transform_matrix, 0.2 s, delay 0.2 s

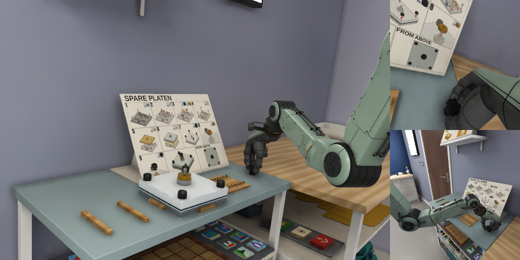R 631 -267 32, 3 -1 -100, 87 -50 3, 34, tips 19 29 148, 31 82 150, 8 82 149, -13 48 72. Base. Camera -92 691 377, 73 -66 -19, -65 -75 9
matrix: 0.497 0.867 0.027 0.631 0.868 -0.497 -0.015 -0.267 0.001 0.031 -1.000 0.032; gripper: 0.034; thumb: 0.019 0.029 0.148; index: 0.031 0.082 0.150; middle: 0.008 0.082 0.149; ring: -0.013 0.048 0.072
base: 0.000 0.000 0.000

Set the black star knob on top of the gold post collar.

matrix: 0.482 0.876 0.027 0.632 0.876 -0.482 -0.014 -0.264 0.001 0.031 -1.000 0.052; gripper: 0.020; thumb: 0.021 0.047 0.144; index: 0.030 0.071 0.147; middle: 0.007 0.074 0.147; ring: -0.013 0.049 0.069
